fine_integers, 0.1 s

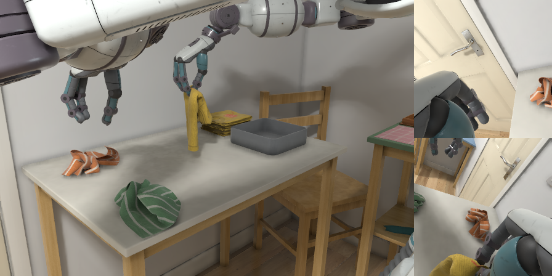R 679 -131 223, 0 0 -100, 56 83 0, 0, tips 22 51 152, 33 68 155, 5 65 153. L 622 267 225, 9 4 -99, -88 -47 -10, 36, tips 21 -30 153, 30 -86 155, 6 -86 154. Camera -117 753 439, 61 -73 -30, -77 -64 0
67910,-13101,22255,-9105,-30037,60,0,2195,5140,15161,3293,6818,15504,471,6519,15338,62209,26736,22538,-26215,15709,-834,3574,2091,-2992,15315,3013,-8627,15463,585,-8584,15444

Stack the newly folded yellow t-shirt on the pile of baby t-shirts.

68315,-13626,22380,-10487,-29585,172,0,2616,8440,13549,2822,4270,14302,632,5471,14761,62201,26754,22530,-26216,15708,-834,3561,2103,-2964,15318,3009,-8635,15461,589,-8528,15438
